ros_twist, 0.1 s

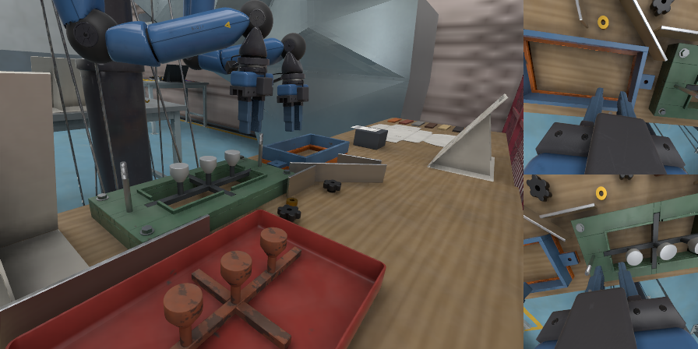R 370 52 152, 0 -1 -100, -9 -100 1, 28. L 368 276 124, 13 -2 -99, -15 -99 0, 28. Base. Camera 754 -464 279, -52 78 -36, 82 57 5

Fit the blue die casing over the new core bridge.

right_twist: {linear: {x: 0.045, y: 0.231, z: 0.010}, angular: {x: 0.00, y: 0.00, z: 0.00}}
right_gripper: {position: 0.028}
left_twist: {linear: {x: 0.011, y: 0.233, z: -0.050}, angular: {x: -0.05, y: 0.12, z: 0.07}}
left_gripper: {position: 0.028}
cmd_vel: {linear: {x: 0.000, y: 0.000}, angular: {z: 0.00}}
